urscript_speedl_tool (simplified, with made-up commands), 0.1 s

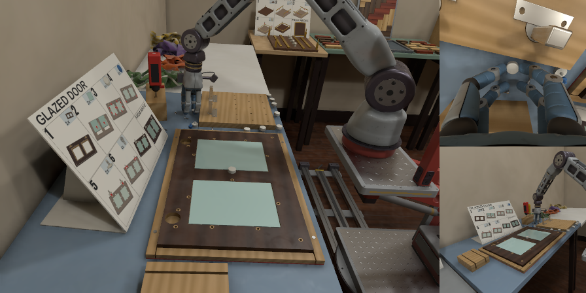R -83 513 1081, -7 100 -2, 26 0 -97, 18, tips 19 -17 147, 18 17 147, -18 14 147, -18 -14 147. Base. Camera 1356, 3 53 85, 100 -5 0

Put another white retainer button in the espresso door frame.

speedl(in_tool([0.000, 0.000, 0.000, 0.00, 0.00, 0.00]), a=5)
rq_move(253)
set_thumb([0.000, 0.017, -0.009])
set_index([0.000, -0.024, -0.011])
set_middle([0.000, -0.024, -0.016])
set_ring([0.000, 0.028, -0.015])
set_base([0.000, 0.000, 0.00])
